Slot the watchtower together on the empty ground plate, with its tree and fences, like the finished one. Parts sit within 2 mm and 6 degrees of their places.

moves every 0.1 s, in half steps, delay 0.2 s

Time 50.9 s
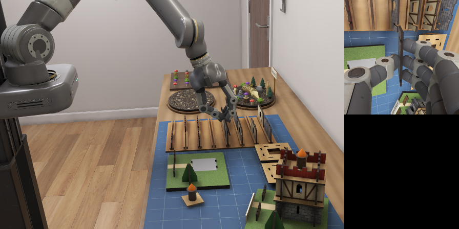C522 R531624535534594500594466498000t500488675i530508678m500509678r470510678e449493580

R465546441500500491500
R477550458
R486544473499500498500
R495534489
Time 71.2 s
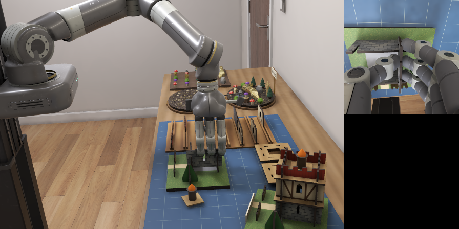C522 R520638505500599488495488401000t500487675i530508678m500508677r470509677e467534589

R502518499504500500500
R500512500
hold
hold
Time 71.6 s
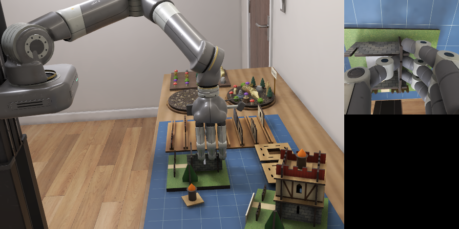C522 R520641505500600493495493400000t500487675i530508678m500508677r470509678e469533586

R500504500t500509496i500494497m500493497r500495498
R500500500t500500501i500499500m500499500r500499500
Rt500498500i500502500m500501500r500502500
R500498500t500498500i500503500m500503500r500503500
R500484500500498500500t500497499i500504500m500504500r500504500
R501468502500496500500t500492499i500510500m500510500r500508500e493482503
R504452514500486500500t500486499i500514500m500513500r500512500e484472509
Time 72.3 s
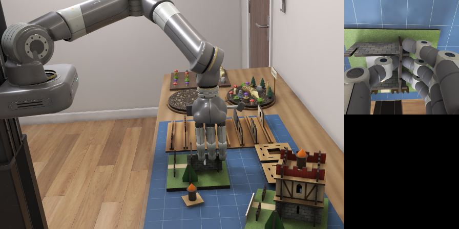C522 R520641505500600493495493400002t500484676i530510678m500510678r470511678e469533586

R509446526500476500500t500490500
R516450546500468500500
R519458559500466500500t500499501
R524466568501466502500
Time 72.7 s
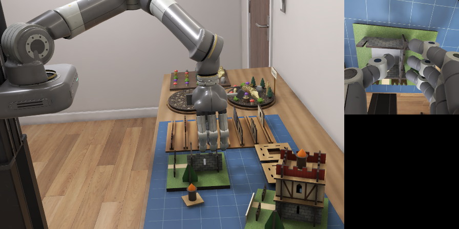C522 R521631508501600493505493400024t500474675i530522678m500522678r470521678e466527587

R525474572501466502500r500501500
R525484572500466500500e473488523
R526488574500466500500
R526492574500466500500
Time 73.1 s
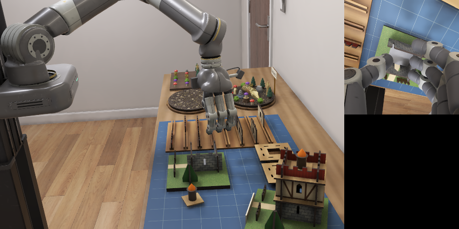C522 R526623523503600494531493405027t500473676i530525678m500524678r470524678e458519592

R526494574500466500500
R524496575500466500500
R525496576500466500500e487498510
R527500576501466502500e490504511
